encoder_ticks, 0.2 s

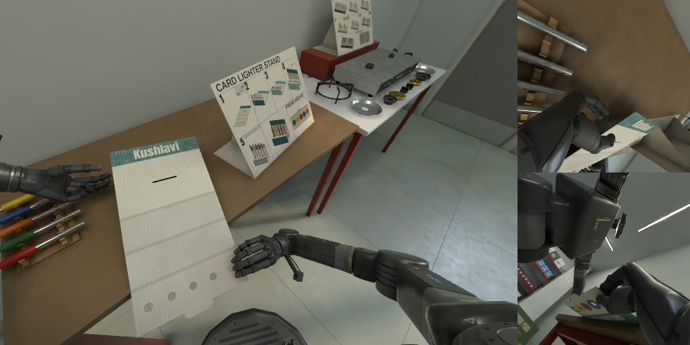R joints 33 29 -70 74 -7 93 34, 277 -13 -29, -24 97 7, -24 -13 96, 0, tips 16 43 124, 21 54 125, 5 53 125, -12 52 122, -28 50 109. L joints 53 58 -35 75 109 -77 95, 563 315 84, 17 -98 -10, -22 -13 97, 37, tips 15 -21 125, 23 -73 125, 6 -73 125, -10 -40 66, -22 -39 60. Torso joints 208. Base. Camera 137 -17 491, 64 -16 -75, -21 -98 3
2423,2383,1249,2889,1973,3107,2440,0,16,43,124,21,54,125,5,53,125,-12,52,122,-28,50,109,2655,2706,1647,2901,3289,1171,3128,37,15,-21,125,23,-73,125,6,-73,125,-10,-40,66,-22,-39,60,208,0,0,2048

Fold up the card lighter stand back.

2423,2383,1249,2888,1975,3106,2442,0,18,79,103,20,32,115,5,45,120,-11,45,118,-28,49,108,2656,2701,1644,2911,3283,1178,3140,33,15,-25,125,23,-70,125,7,-71,125,-10,-41,66,-21,-39,60,208,0,0,2048
